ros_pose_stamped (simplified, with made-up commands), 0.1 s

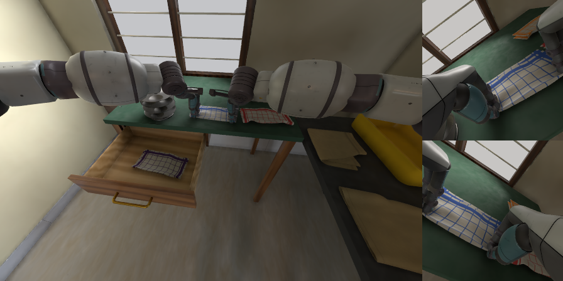R 819 -23 822, 2 2 -100, 100 -8 2, 0, tips 19 49 154, 27 63 155, 6 61 153. L 838 162 822, 3 -3 -100, -100 9 -3, 0, tips 21 -47 154, 31 -61 154, 7 -61 154. Base. Head 7 46. Camera 255 10 1236, 69 8 -72, 12 -99 0
right_pose: {position: {x: 0.8186, y: -0.0234, z: 0.8216}, orientation: {x: -0.736, y: -0.677, z: -0.015, w: 0.000}}
right_gripper: {position: 0.0000}
right_thumb: {thumb_x: 0.0194, thumb_y: 0.0486, thumb_z: 0.1536}
right_index: {index_x: 0.0271, index_y: 0.0628, index_z: 0.1547}
right_middle: {middle_x: 0.0060, middle_y: 0.0608, middle_z: 0.1534}
left_pose: {position: {x: 0.8381, y: 0.1621, z: 0.8223}, orientation: {x: -0.674, y: 0.739, z: -0.019, w: 0.001}}
left_gripper: {position: 0.0000}
left_thumb: {thumb_x: 0.0210, thumb_y: -0.0472, thumb_z: 0.1542}
left_index: {index_x: 0.0314, index_y: -0.0606, index_z: 0.1540}
left_middle: {middle_x: 0.0066, middle_y: -0.0606, middle_z: 0.1543}
base: {forward: 0.0000, left: 0.0000, turn_left: 0.000}
head: {pan: 0.119, tilt: 0.800}

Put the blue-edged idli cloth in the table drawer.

right_pose: {position: {x: 0.8191, y: -0.0239, z: 0.8201}, orientation: {x: -0.736, y: -0.677, z: -0.014, w: 0.000}}
right_thumb: {thumb_x: 0.0235, thumb_y: 0.0727, thumb_z: 0.1446}
right_index: {index_x: 0.0284, index_y: 0.0460, index_z: 0.1483}
right_middle: {middle_x: 0.0064, middle_y: 0.0571, middle_z: 0.1513}
left_pose: {position: {x: 0.8390, y: 0.1629, z: 0.8202}, orientation: {x: -0.674, y: 0.739, z: -0.018, w: 0.001}}
left_thumb: {thumb_x: 0.0240, thumb_y: -0.0723, thumb_z: 0.1445}
left_index: {index_x: 0.0290, index_y: -0.0470, index_z: 0.1478}
left_middle: {middle_x: 0.0065, middle_y: -0.0541, middle_z: 0.1510}
